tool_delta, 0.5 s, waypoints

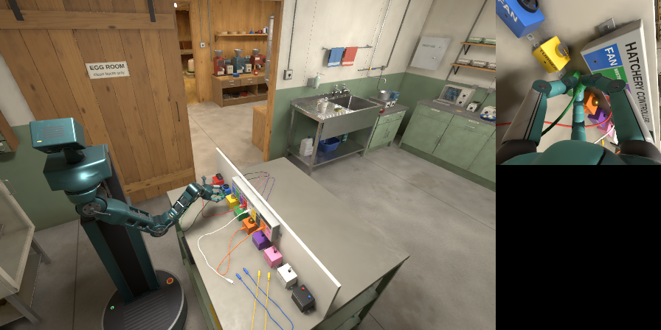R -129 922 1041, 75 52 42, 65 -43 -63, 7, tips 0 -10 151, 12 7 151, -10 6 152. Base. Camera 1943, 2 56 83, 100 -3 0

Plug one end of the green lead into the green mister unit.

R440541499489520500509t500520487i473485480m528484479 B500500500
